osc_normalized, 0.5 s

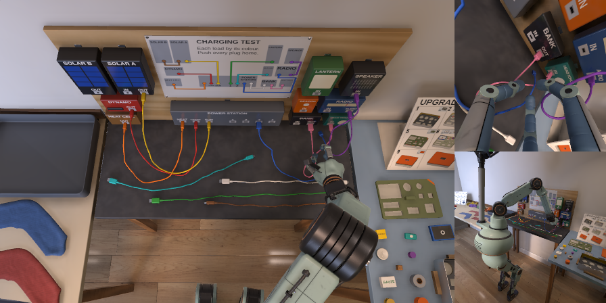R 581 -262 862, 81 4 -59, 33 -86 39, 23, tips 0 -20 147, 17 10 147, -17 10 146. Base. Camera 178 31 1877, 35 2 -94, 9 -100 1

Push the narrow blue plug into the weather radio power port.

[0.126, -0.159, -0.095, 0.000, 0.000, 0.000, 0.68, 0.000, 0.000, 0.000, -0.008, -0.002, -0.001, 0.000, 0.000, 0.000, 0.000, 0.000, 0.000]
